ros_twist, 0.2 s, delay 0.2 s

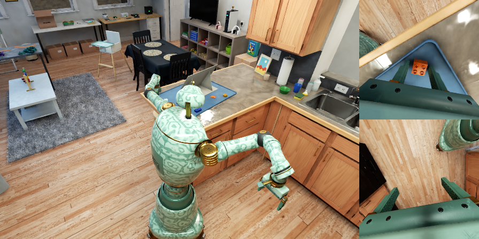R 207 -567 181, 0 0 -100, 0 100 0, 110. L 224 794 20, 1 -1 -100, 60 80 0, 50. Base. Camera -464 -860 1098, 40 69 -60, 87 -49 0

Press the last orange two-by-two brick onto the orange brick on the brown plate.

right_twist: {linear: {x: 0.000, y: 0.000, z: 0.000}, angular: {x: 0.00, y: 0.00, z: 0.00}}
right_gripper: {position: 0.110}
left_twist: {linear: {x: -0.003, y: -0.003, z: -0.001}, angular: {x: 0.00, y: 0.00, z: 0.00}}
left_gripper: {position: 0.000}
cmd_vel: {linear: {x: 0.000, y: 0.000}, angular: {z: 0.00}}
